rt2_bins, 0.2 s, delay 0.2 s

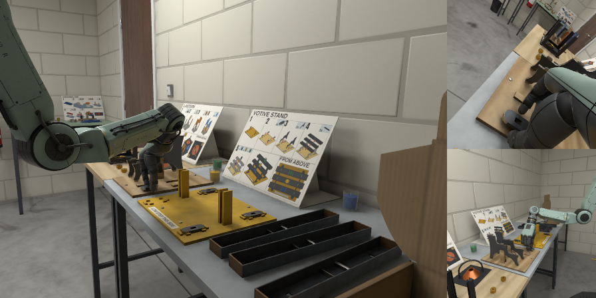R 461 365 23, -1 3 -100, -17 98 3, 19, tips 20 29 148, 20 83 150, 8 52 89, -13 49 80. Base. Camera 292 -689 329, 37 91 -18, 93 -38 1

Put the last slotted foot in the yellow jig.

0 128 128 128 128 128 128 214 128 129 128 128 127 128 128 128 128 128 128 128 128 128 128
